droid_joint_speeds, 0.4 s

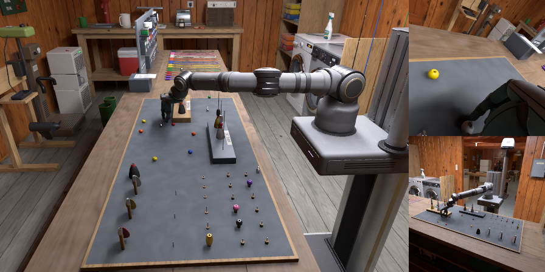R joints -11 85 -74 52 66 44 34, 667 -227 27, 16 8 -98, 43 -90 0, 12, tips 13 22 105, 13 57 106, 5 37 62. Torso joints 581. Base. Camera 572 907 535, -5 -88 -46, -100 6 0

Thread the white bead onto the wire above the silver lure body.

[0.00, 0.06, -0.08, -0.01, 0.10, 0.03, -0.01, 1.00, 0.000, 0.011, 0.000, 0.000, -0.013, 0.000, 0.000, 0.000, 0.000, 0.001, 0.000, 0.000, 0.000]
